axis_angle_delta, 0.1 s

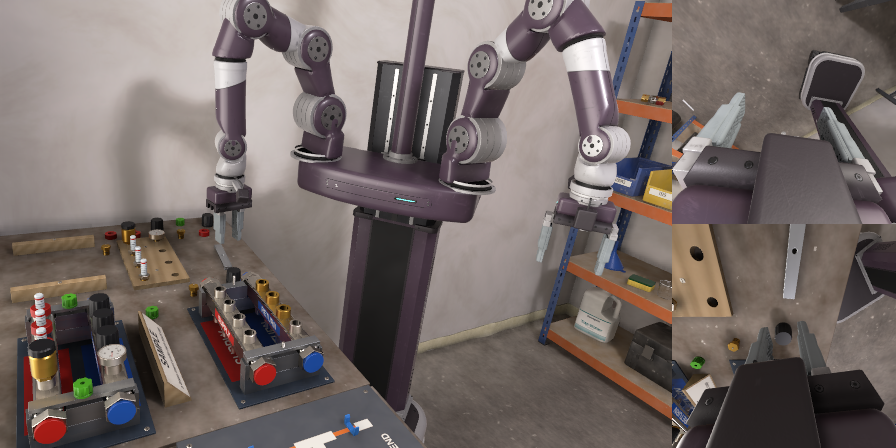R 248 -321 103, -1 -1 -100, -87 49 0, 34. L 241 417 226, 0 0 -100, 0 -100 0, 94. Base. Camera 1235 276 600, -88 -29 -36, -35 93 10

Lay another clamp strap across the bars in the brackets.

right position: -4.4 -4.0 -1.5; rotation: -0.11 0.07 -0.99 11.1
left position: 0.1 -0.1 0.0; rotation: 0.74 0.67 0.07 0.1
base: 0.0 0.0 0.0
